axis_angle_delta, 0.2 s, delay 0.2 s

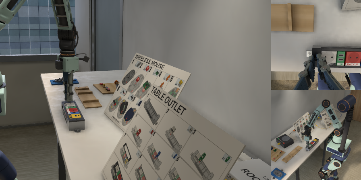R 352 189 67, 0 0 -100, 27 -96 0, 8. Base. Camera 142 -1212 502, 34 90 -27, 94 -34 3

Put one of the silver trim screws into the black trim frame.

position: 0.0 0.0 -0.4; rotation: -0.01 -0.04 -1.00 5.7; gripper: 0.0
base: 0.0 0.0 0.0
